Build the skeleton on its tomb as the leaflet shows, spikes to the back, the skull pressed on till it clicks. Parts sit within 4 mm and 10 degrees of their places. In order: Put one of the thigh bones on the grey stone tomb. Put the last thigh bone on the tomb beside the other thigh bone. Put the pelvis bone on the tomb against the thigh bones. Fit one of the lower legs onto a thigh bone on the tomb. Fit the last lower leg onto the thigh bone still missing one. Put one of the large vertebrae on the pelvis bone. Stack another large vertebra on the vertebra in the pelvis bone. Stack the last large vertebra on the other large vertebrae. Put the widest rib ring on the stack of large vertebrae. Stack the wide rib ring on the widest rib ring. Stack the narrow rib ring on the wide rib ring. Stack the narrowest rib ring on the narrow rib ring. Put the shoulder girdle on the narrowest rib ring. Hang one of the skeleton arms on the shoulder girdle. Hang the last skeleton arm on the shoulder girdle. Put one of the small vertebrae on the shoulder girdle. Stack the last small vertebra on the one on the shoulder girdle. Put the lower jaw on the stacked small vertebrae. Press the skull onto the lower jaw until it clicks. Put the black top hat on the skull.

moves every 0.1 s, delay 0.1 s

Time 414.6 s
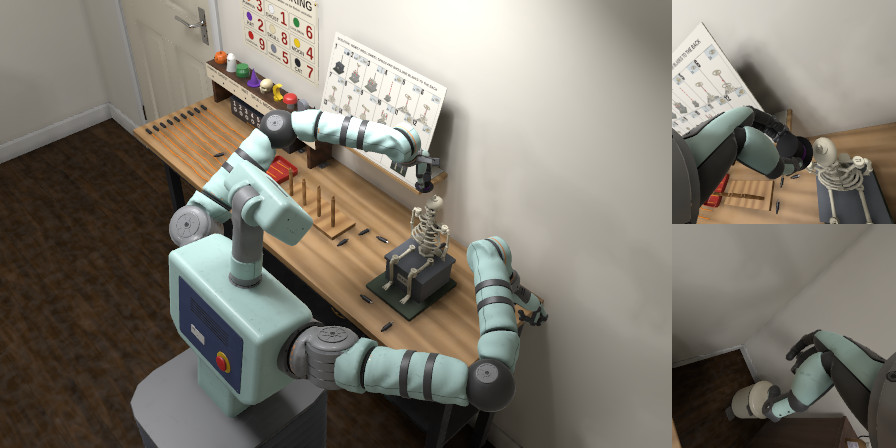C543 R606786477500600500592500462027t513511591i513566592m505537562e571750412 L560763572520598493470499405023t512480604i521444605m506445605e469722567

hold
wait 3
L505499497494500500500
L512499495488500500500
L513501496488500500500
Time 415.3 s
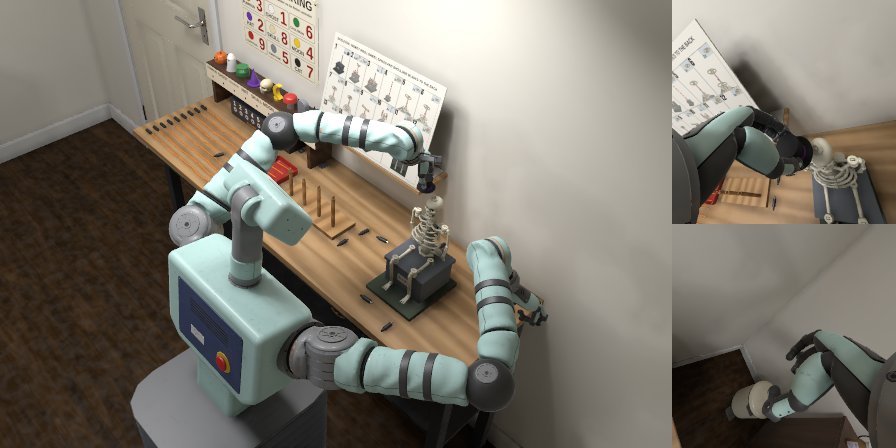C543 R606785477500600500592500462027t513511591i513566592m505537562e571750412 L563763570519597484470490405023t512480604i521444605m506445605e472724566

L511502496489500500500t501494499i499504500m500503500
L507503497492500500500t502493498m500503499
L504503498495500499500i499505499
L501504499497500499500
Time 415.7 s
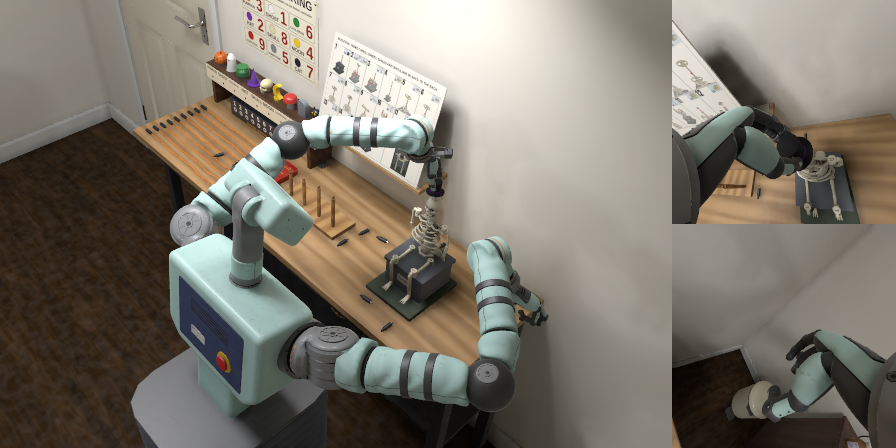C543 R606786477500600500592500462027t513511591i513566592m505537562e571750412 L567765569519594472470479407023t513479604i521444606m506445605e476728564

L499503500
L498501500
L497500500
hold
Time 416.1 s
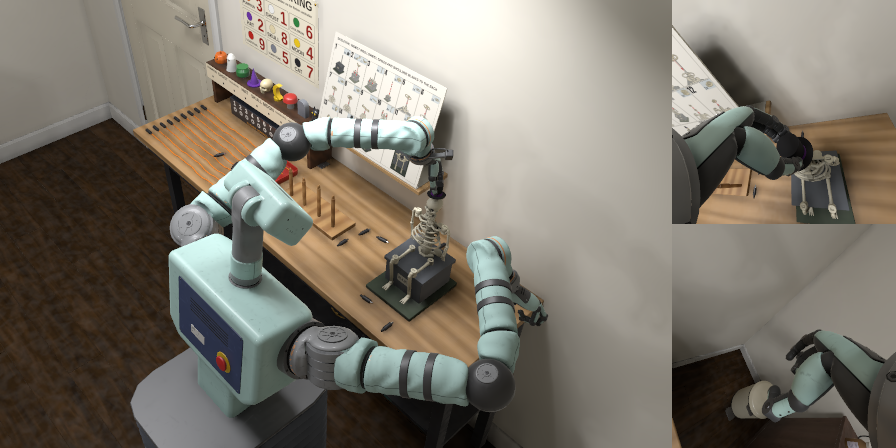C543 R606785477500600500592500462027t513511591i513566592m505537562e571750412 L567767569519594471470477407023t513480604i521444605m506446605e476729565

L497499499
hold
L499499499
hold
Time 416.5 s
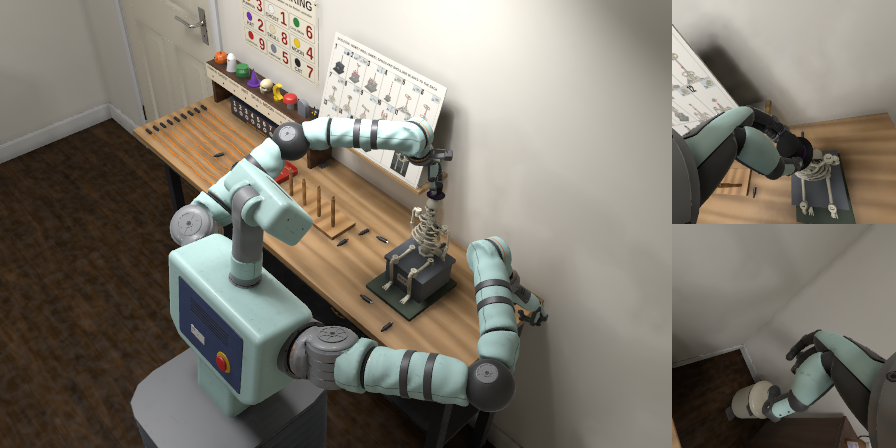C543 R606785477500600500592500462027t513511591i513566592m505537562e571750412 L567767568519594471470477407023t513480604i521444605m506446605e476729565

L499499500
L499499501
L498499501
L497499501
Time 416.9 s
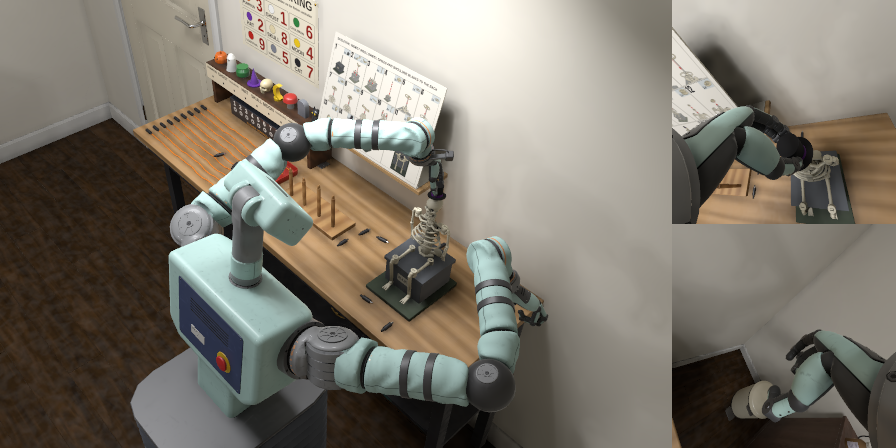C543 R606786477500600500592500462027t513511591i513566592m505537562e571750412 L568767569519594471470477407023t513480604i521444605m506446605e477730565

L496499501
L496499500
L497499499
L498499499
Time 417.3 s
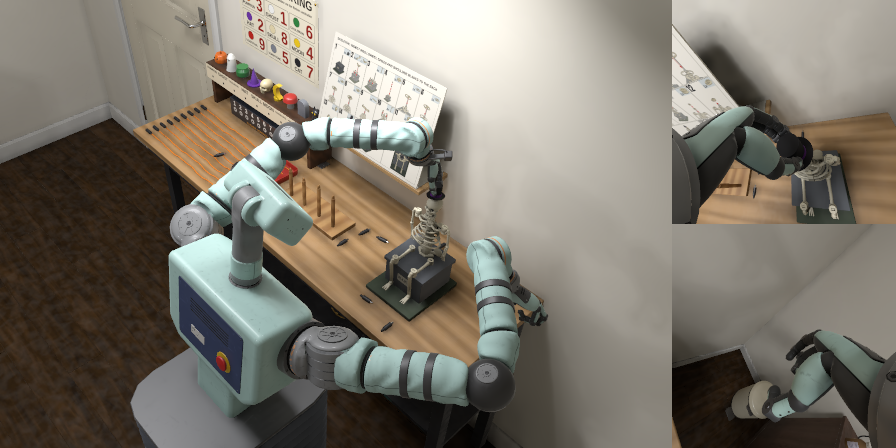C543 R606785477500600500592500462027t513511591i513566592m505537562e571750412 L567768569519594471470477407023t513480604i521444605m506446605e476730565

L499500499
L499501499
L499501500
L498501500
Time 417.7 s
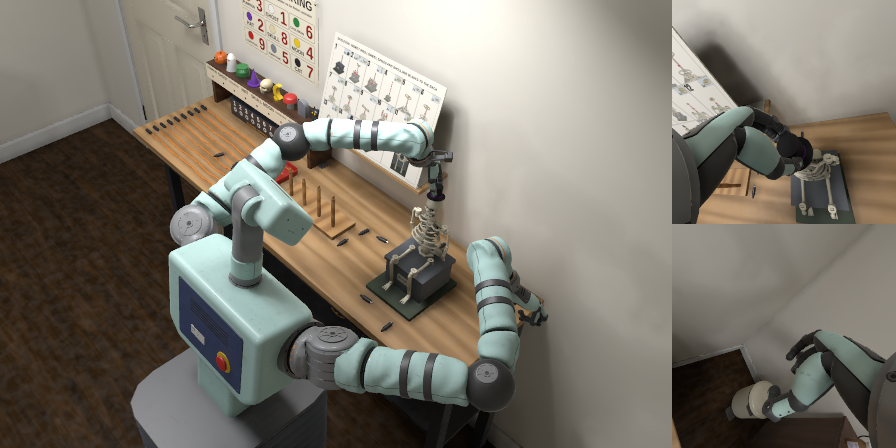C543 R606785477500600500592500462027t513511591i513566592m505537562e571750412 L567768568519594471470477407023t513480604i521444605m506446605e476730565

hold
hold
Lt500492499m500502500
hold
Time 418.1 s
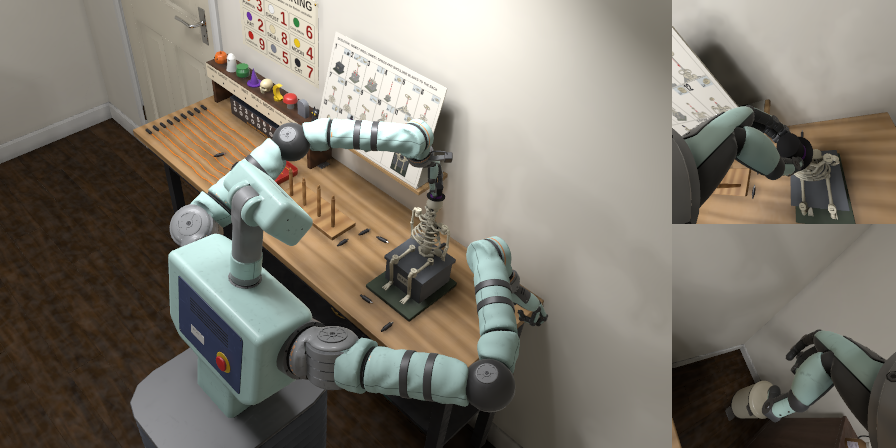C543 R606785477500600500592500462027t513511591i513566592m505537562e571750412 L567768568519594471470478407023t514480604i520444605m506446605e476730565

hold
hold
hold
L498497500
